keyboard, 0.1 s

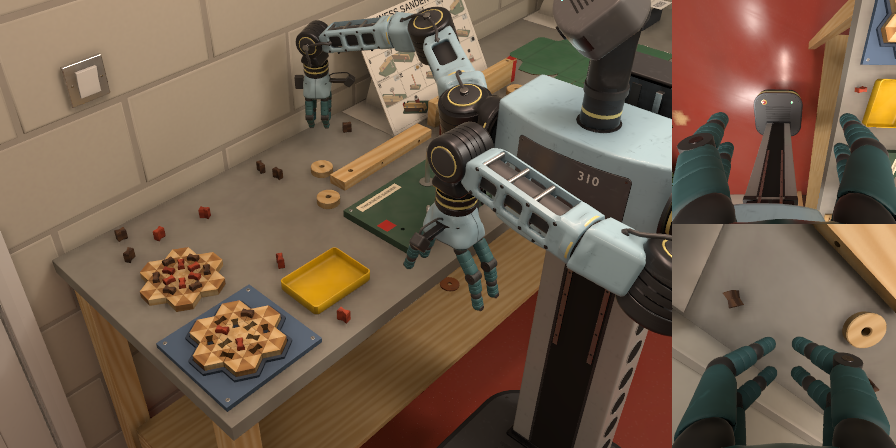R -69 920 1608, 1 100 8, -9 9 -99, 16, tips 19 -16 131, 19 16 131, -19 16 131, -19 -16 131. L 150 756 838, 0 100 0, -70 0 71, 112, tips 19 66 131, 19 -66 131, -19 -66 131, -19 66 131. Base. Camera 1001, -2 61 79, 100 3 0

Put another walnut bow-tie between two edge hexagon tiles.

R> d10 f4 w16 x1
